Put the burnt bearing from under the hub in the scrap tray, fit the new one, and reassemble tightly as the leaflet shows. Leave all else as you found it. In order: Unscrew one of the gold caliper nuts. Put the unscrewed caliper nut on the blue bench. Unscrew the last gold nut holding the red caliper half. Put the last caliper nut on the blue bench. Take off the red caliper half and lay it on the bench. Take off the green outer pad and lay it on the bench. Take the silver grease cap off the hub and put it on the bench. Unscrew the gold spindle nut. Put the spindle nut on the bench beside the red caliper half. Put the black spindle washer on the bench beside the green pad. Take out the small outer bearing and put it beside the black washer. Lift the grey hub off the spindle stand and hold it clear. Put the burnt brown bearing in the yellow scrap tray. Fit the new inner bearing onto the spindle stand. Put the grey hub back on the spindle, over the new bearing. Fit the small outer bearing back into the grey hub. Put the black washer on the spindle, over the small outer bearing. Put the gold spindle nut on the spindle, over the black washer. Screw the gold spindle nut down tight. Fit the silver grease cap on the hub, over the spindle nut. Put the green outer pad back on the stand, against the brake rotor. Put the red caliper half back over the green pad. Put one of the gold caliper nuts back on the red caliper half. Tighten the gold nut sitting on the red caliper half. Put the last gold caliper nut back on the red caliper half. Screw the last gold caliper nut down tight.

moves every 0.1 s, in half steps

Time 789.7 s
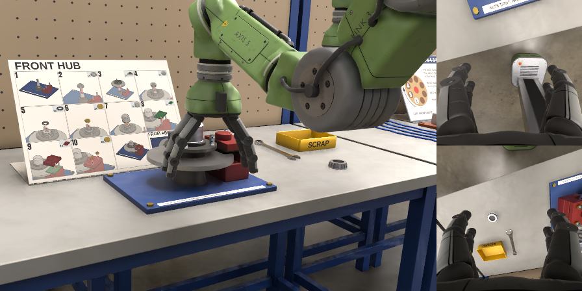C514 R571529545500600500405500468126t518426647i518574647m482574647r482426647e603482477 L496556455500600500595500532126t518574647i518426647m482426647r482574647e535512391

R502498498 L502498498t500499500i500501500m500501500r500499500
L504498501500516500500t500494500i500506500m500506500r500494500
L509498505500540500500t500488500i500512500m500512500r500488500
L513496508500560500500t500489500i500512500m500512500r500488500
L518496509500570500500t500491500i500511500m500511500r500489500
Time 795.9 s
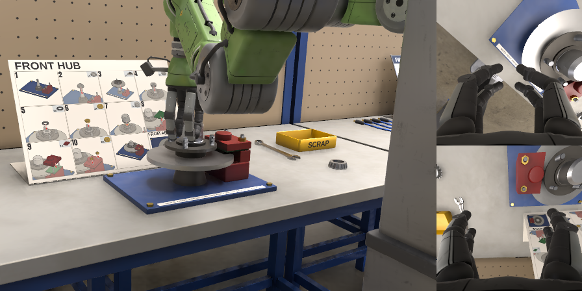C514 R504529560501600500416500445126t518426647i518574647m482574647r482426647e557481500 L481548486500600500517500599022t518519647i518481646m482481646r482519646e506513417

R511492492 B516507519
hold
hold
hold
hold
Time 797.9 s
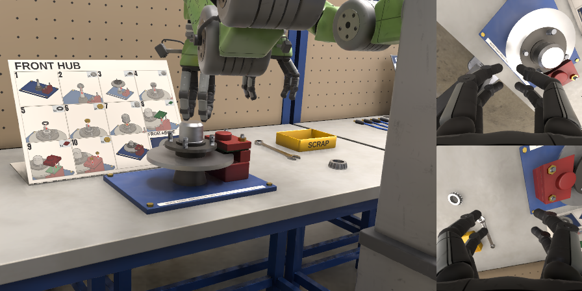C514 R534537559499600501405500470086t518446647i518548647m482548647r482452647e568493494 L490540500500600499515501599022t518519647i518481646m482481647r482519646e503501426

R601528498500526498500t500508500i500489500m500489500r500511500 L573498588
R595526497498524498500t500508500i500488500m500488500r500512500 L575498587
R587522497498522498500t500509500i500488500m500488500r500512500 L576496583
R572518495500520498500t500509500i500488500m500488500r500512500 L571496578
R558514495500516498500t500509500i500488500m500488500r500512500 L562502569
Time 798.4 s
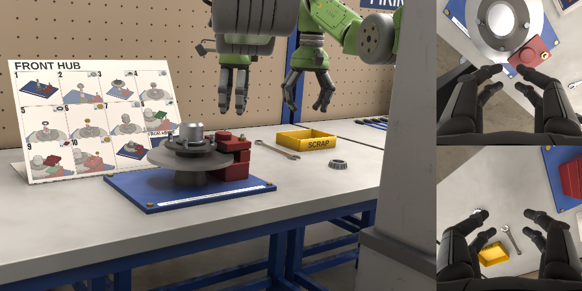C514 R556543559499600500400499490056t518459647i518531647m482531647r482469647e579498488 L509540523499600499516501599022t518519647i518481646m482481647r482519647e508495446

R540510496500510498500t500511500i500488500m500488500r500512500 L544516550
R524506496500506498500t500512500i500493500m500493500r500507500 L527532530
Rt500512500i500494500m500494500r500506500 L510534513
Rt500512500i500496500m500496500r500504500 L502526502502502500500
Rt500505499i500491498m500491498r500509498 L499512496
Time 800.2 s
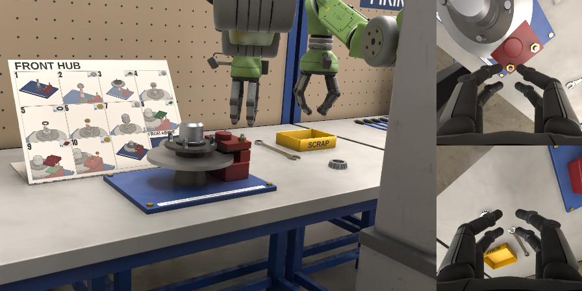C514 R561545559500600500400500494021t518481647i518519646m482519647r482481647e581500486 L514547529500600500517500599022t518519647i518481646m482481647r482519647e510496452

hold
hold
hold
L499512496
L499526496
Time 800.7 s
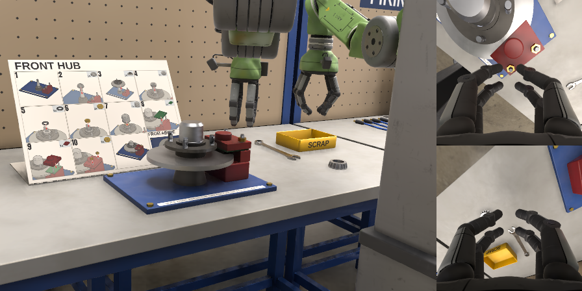C514 R561545558500600500400500494021t518481647i518519646m482519647r482481647e581500486 L514549529500600500516500599022t518519647i518481646m482481647r482519647e510496452

L499538496
L499540496
L499534496
L499520496
L499508496
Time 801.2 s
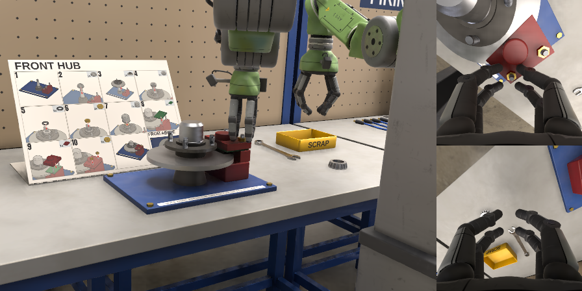C514 R561545559500600500400500494021t518481647i518519646m482519647r482481647e581500486 L514557529500600500517500599022t518519647i518481646m482481647r482519647e510500451

hold
hold
hold
L509498509
L521500519
L533500515
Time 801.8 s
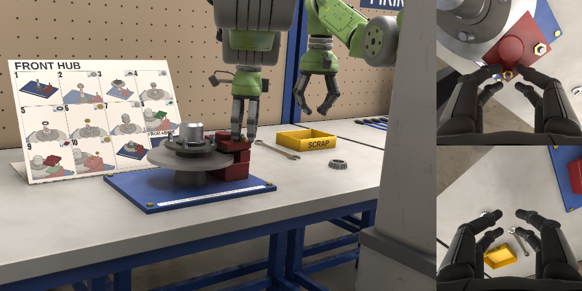C514 R561545558500600500400500494021t518481647i518519646m482519647r482481647e581500486 L516558531500600500517500599022t518519647i518481646m482481647r482519647e511499454

L539498502
L536498486
L525498476i500507499
L502498471i500506499
L482498473i500502500
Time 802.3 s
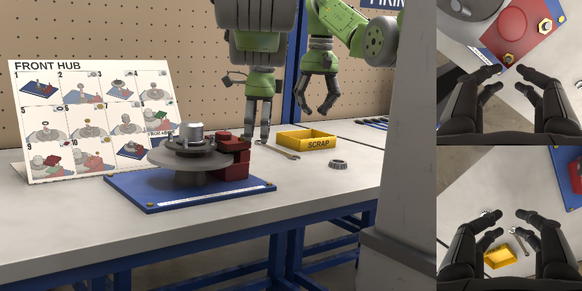C514 R561545559500600500400500494021t518481647i518519646m482519647r482481647e581500486 L522557528499600500517500599022t518519647i518481647m482481647r482519647e514500451

L464500479
L458500492i500499500
L462502506
L476506514t501496499
L497502523t500496499
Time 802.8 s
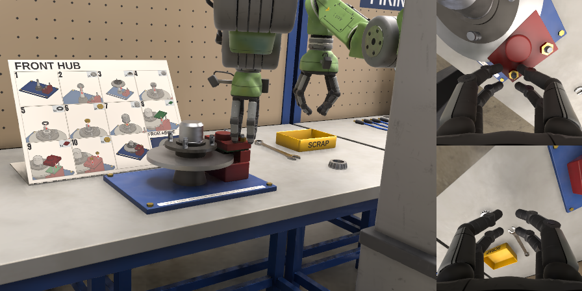C514 R561545558500600500400500494021t518481647i518519646m482519647r482481647e581500486 L514558528500600500517500599023t518520647i518481647m482481647r482519647e510500451

L518496524t500499500
L534498513
L539498502
L536498486
L525498476i500507499
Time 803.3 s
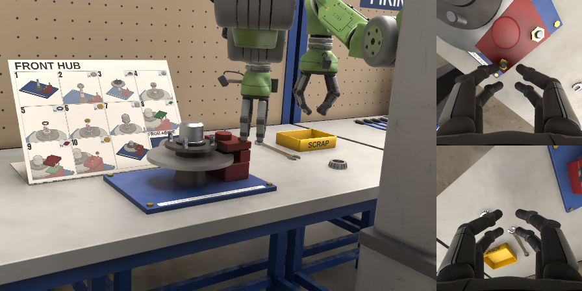C514 R561545558500600500400500494021t518481647i518519646m482519647r482481647e581500486 L521557531499600500517500599026t518519647i518477647m482481647r482519647e514498454

L500500472i500506499
L480500473i500502500
L465500481500500498500
L460498492i500499500
L462500504
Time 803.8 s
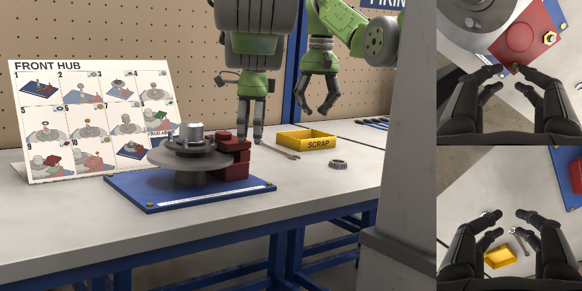C514 R561545559500600500400500494021t518481647i518519646m482519647r482481647e581500486 L517557527500600501517499599026t518524648i518482647m482481647r482519647e511501449

L476502514
L497500523t500495499
L518498524t500499499
L534498513
L541498502t500501500
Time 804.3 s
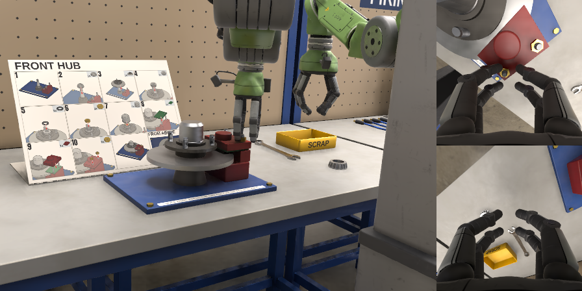C514 R560545559500600500400500494021t518481647i518519646m482519647r482481647e581500486 L517558532500600500517500599024t518518646i518478647m482481647r482519647e512498454

L537498488
L523500476i500507498
L500500472i500506499
L481498471i500502500
L465498481
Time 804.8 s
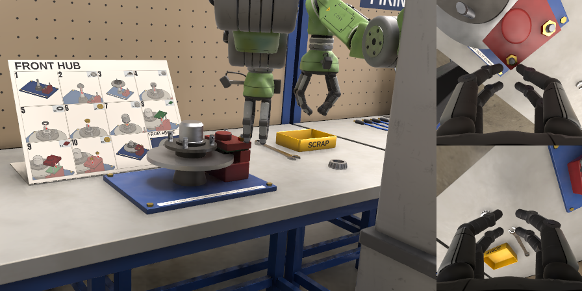C514 R561545559500600500400500494021t518481647i518519646m482519647r482481647e581500486 L521557527500600500517500599021t518519646i518482646m482481647r482519647e513500450

L458500492i500499500
L462502504
L476504514t501495499
L497500523t501495499
L518498524t500499500
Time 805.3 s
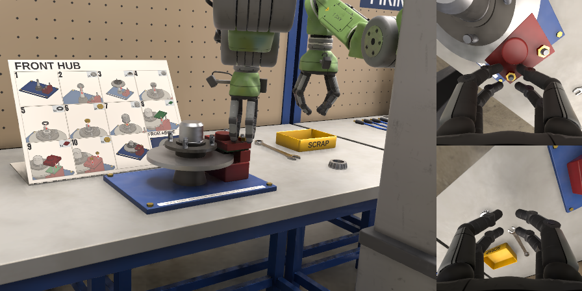C514 R560545558500600500400500494021t518481647i518519646m482519647r482481647e581500486 L514558530500600500517500599022t519519647i518481646m482481647r482519647e510499452

L534496513
L541498502
L535498488t500501500
L523498478i500507499
L502498471i500506499
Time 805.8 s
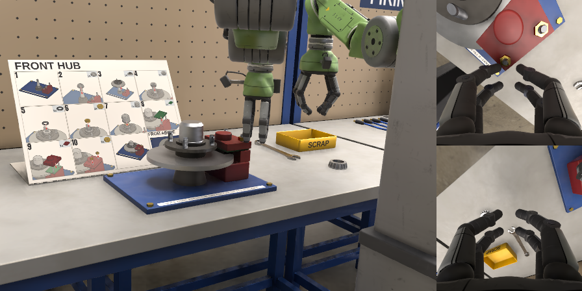C514 R561545558500600500400500494021t518481647i518519646m482519647r482481647e581500486 L522557530500600500516500599024t518519647i518480647m482481647r482519647e514498453

L481498471i500502500
L464500479
L458500492i500499500
L462502504
L476502514t500494499e493498521
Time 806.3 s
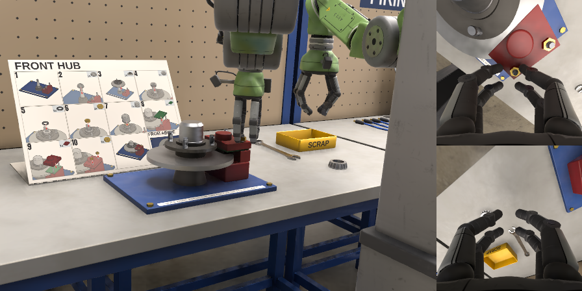C514 R561545559500600500400500494021t518481647i518519646m482519647r482481647e581500486 L515557527500600500517500599026t518522647i518481647m482481647r482519647e511500450

L497500523t500494499e500492528
Re498500502 L518498524t500498499e509490529
L535496515t500501500
L541498502
L537498488
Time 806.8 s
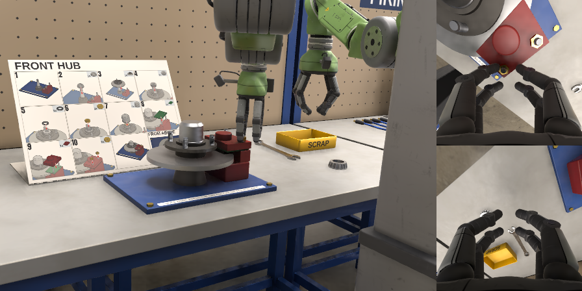C514 R560545559500600500400500494021t518481647i518519646m482519647r482481647e581500486 L519557531500600500517500599028t518519646i518475648m482481647r482519647e513499455

L523498476i500507499
L500498472i500506499
L483500472i500502500
L483500480
Li500499500
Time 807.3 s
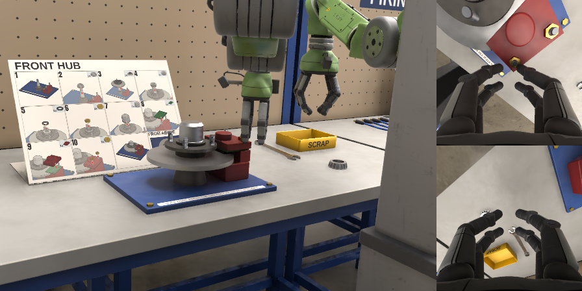C514 R561545558500600500400500494021t518481647i518519646m482519647r482481647e581500486 L520557526500600501517499599023t518520647i518482647m482481647r482519647e513501449

hold
Lt501498499
L495500497t501497499
L479500495
L463498498
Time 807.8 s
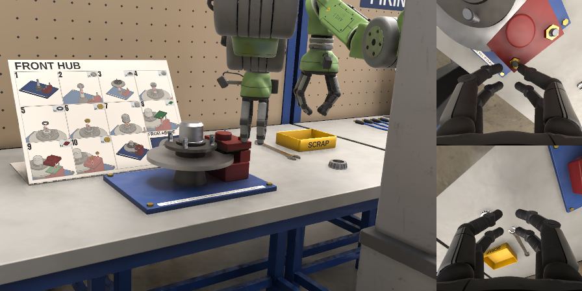C514 R561545559500600500400500494021t518481647i518519646m482519647r482481647e581500486 L519557526501600500517499599025t518522647i518481647m482481647r482519647e512501449

L460500504t501495499
L474500514t500492498
L497498521t500494499
L520498523t499500500
L535498515t500502501
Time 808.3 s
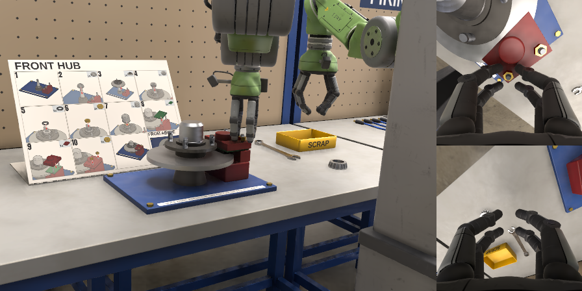C514 R560545558500600500400500494021t518481647i518519646m482519647r482481647e581500486 L515558531501600500517500599020t519516646i518481647m482481647r482519647e511499454

L541498504
L537498488
L525498478t500501500i500507499
L500498472
L479498471i500502500
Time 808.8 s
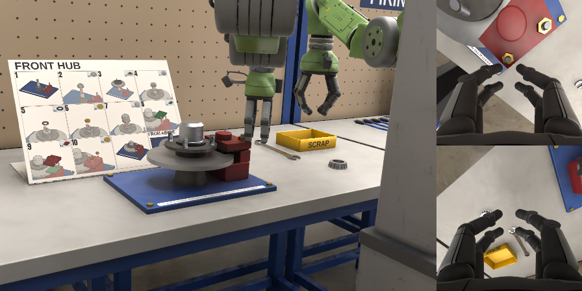C514 R561545559500600500400500494021t518481647i518519646m482519647r482481647e581500486 L522557528500600500517500599022t519519647i518481647m482481647r482519647e514500451

L464500479
L460500492i500499500
L462502506
L474502514t501493498
L497498521t500494498
